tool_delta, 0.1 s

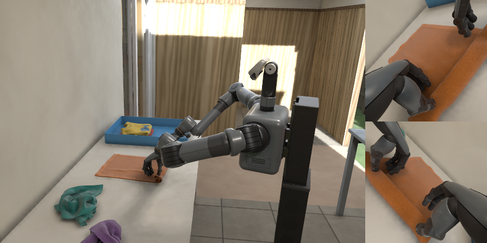R -69 743 1707, -8 100 2, -99 -8 -9, 41, tips 16 18 123, 26 76 124, 6 76 125, -15 76 121. L -125 777 1543, 12 99 -2, 89 -12 -44, 27, tips 17 -25 124, 25 -68 125, 6 -69 125, -15 -69 121. Base. Camera 1605, 1 30 95, 100 -3 0

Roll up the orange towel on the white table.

R503492499498500500502t500498500i500501500m500501500r500501500 L500500500500500500499t500499500i500501500m500500500r500500500 B500500500
